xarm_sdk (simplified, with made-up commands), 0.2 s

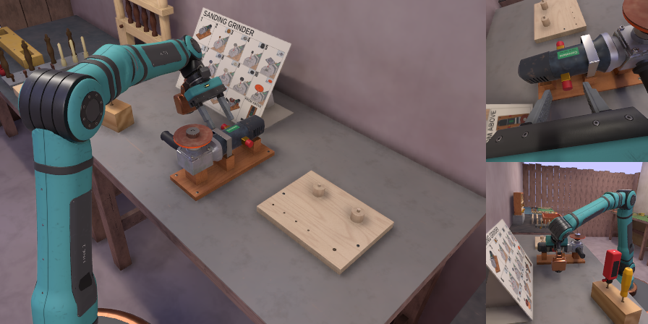R 491 520 103, 37 -60 -71, -86 -52 -1, 60. Base. Camera 341 -538 810, 16 76 -63, 98 -20 0
arm.set_servo_cartesian([490.8, 520.3, 103.4, -179.6, -44.8, -59.2])
arm.set_gripper_position(461)
base.move(0.0, 0.0, 0.0)

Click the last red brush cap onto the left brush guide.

arm.set_servo_cartesian([481.7, 536.7, 148.7, -179.5, -44.8, -59.3])
base.move(0.1, -0.1, 0.0)
